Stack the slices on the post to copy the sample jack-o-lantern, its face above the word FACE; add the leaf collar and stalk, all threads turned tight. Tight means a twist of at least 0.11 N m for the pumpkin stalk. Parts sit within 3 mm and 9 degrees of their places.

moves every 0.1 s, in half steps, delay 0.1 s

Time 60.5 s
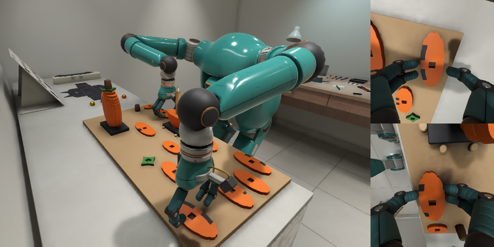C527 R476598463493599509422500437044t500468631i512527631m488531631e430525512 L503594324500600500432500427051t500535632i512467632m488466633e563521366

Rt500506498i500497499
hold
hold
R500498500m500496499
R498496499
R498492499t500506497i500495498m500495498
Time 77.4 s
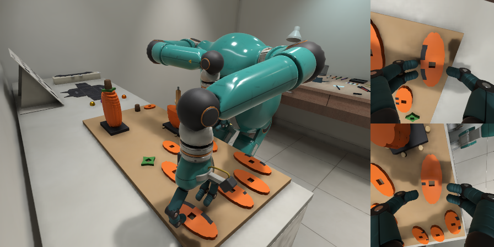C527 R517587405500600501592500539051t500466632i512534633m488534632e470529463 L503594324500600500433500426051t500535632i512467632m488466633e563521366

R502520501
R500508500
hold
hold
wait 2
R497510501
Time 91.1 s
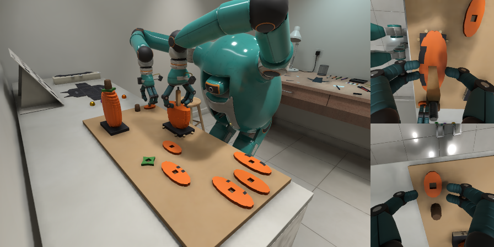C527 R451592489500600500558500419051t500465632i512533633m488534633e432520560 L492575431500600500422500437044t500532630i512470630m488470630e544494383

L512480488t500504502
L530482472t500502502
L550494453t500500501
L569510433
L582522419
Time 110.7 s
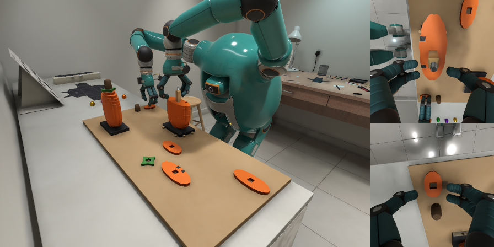C527 R451592489500600500558500419051t500465632i512533633m488534633e432520560 L489566434501600498421500438051t500535632i512467633m488468632e545487387

L550472411
L546496396502498501500t500499499e591518452
L539524388e582528456
L526548391
L514562394
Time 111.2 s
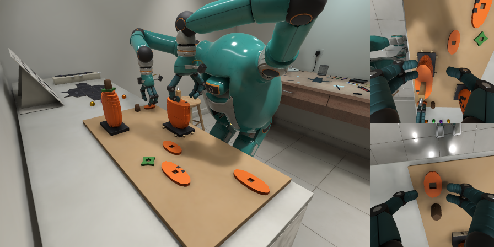C527 R451592489500600500558500419051t500465632i512533633m488534633e432520560 L500565408500600500422500438050t500534631i512467632m488467633e567494375

L503568398
L496566399499498502500
L486556401499498502500
L479546407
L472534419e480520495
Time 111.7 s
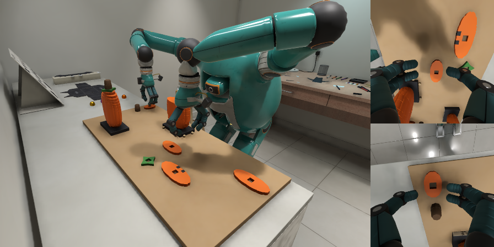C527 R451592489500600500558500419051t500465632i512533633m488534633e432520560 L499581381500600500422500437050t500534631i512467632m488467633e570505369

L471528429e477516498
L472524441e472520498
L476528451499498502500e477520498
L485528466
L490528478
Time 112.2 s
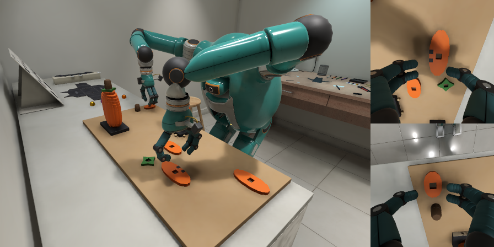C527 R451592489500600500558500419051t500465632i512533633m488534633e432520560 L492589364500600500423500437050t500534631i512467632m488467633e563510369

L494524489
L497516497
hold
L500502500
hold
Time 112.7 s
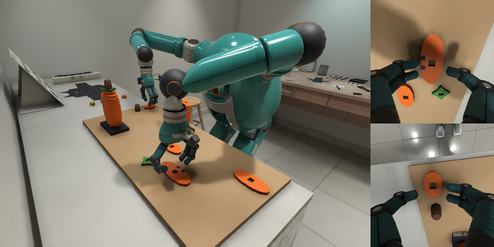C527 R451592489500600500558500419051t500465632i512533633m488534633e432520560 L491594362500600500423500437050t500534631i512467632m488467633e562512368

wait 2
L501514498
L503526499500502500500
L503528499
L500522500
L500512500
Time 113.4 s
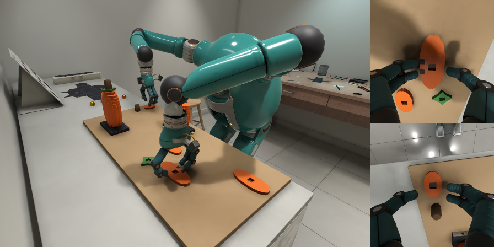C527 R451592489500600500558500419051t500465632i512533633m488534633e432520560 L492599362500600500422500437050t500534631i512467632m488467633e561514368

hold
hold
Lt500496498i500504498m500504498
Li500505498m500505498
hold
Lt500498500i500505500m500504500
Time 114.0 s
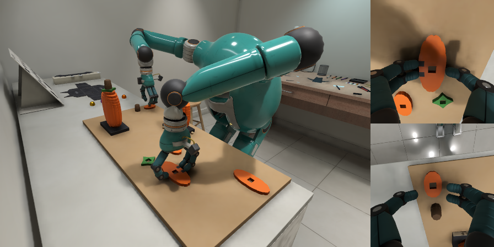C527 R451592489500600500558500419051t500465632i512533633m488534633e432520560 L492600362500600500422500437044t500531629i512470631m488470631e561514368

Lt500501501i500501499m500501499
Lt500499501i500502499m500503499
Lm500502499
Lt500496498i500504499m500504499
Lt500496498i500504500
L500500500
L500498500
L500496500m500503500
L500492500t500495498
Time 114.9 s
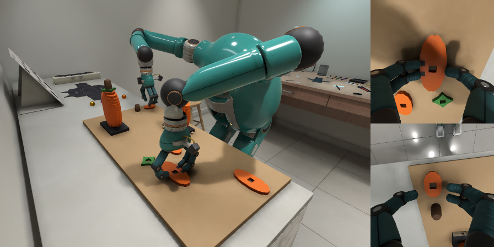C527 R451592489500600500558500419051t500465632i512533633m488534633e432520560 L492599362500600500422500437042t500531630i512472631m488472630e561514368

L500486500i500504499m500504499
L500480500
L500470504t500494498i500506498m500506498
L500460513
L499446530t500492497i500507497m500507498
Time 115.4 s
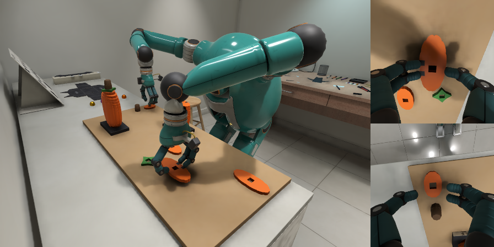C527 R451592489500600500558500419051t500465632i512533633m488534633e432520560 L492593362500600500422499437042t500531630i512472631m488472631e563511368

L500434548e506460511
L499424568
L499420583
L500422595
L499424601
